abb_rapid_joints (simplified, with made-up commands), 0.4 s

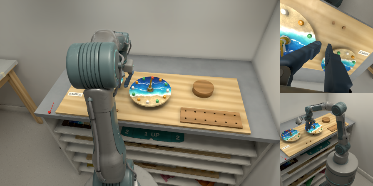R joints -11 9 109 6 60 1, 480 109 133, 3 10 -99, -11 99 10, 17. Torso joints 49. Base. Camera -201 -171 789, 68 19 -71, 21 -98 -5
MoveAbsJ [-10.6,8.5,109.3,6.5,59.6,1.1], v10, fine, tool0;
g_MoveTo 16.7;
Set_torso [49.4];
Set_base [0.0,0.0,0.0];

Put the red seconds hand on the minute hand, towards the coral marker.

MoveAbsJ [-23.1,8.1,112.8,12.4,54.3,7.4], v400, fine, tool0;
